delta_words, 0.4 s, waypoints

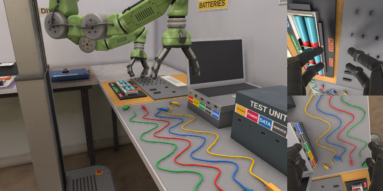R 104 171 720, 0 100 0, -99 0 -12, 126, tips 18 -74 147, 18 74 147, -18 74 147, -18 -74 147. L -40 295 1222, -7 93 -35, 92 20 33, 47, tips 18 32 147, 18 -31 147, -18 -31 147, -18 31 147. Base. Camera 356, 0 33 95, 100 1 0

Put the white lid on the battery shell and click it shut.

R right 1 tipaway 0i500500500m500500500 L right 145 down 1 away 33 tipaway 14 cw 1 tipright 3 open 13t500506500i500493500m500492500r500508500 B500500500
